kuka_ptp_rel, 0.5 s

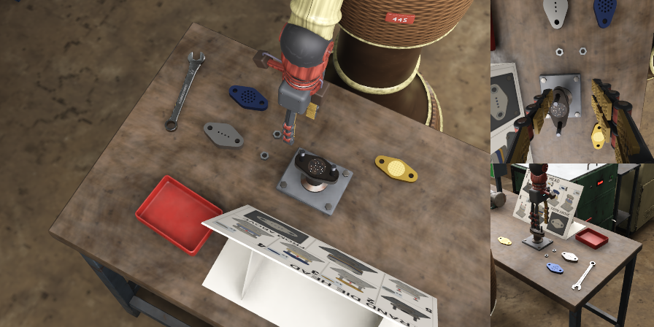R joints 22 18 42 94 -1 26 -91, 499 -187 161, -1 -1 -100, -94 34 1, 60. Torso joints 375. Camera 1139 -167 1356, -41 -8 -91, -15 99 -2

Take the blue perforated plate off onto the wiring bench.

PTP_REL {A1 -5.55, A2 7.46, A3 0.02, A4 -6.33, A5 0.08, A6 -1.20, A7 5.48}
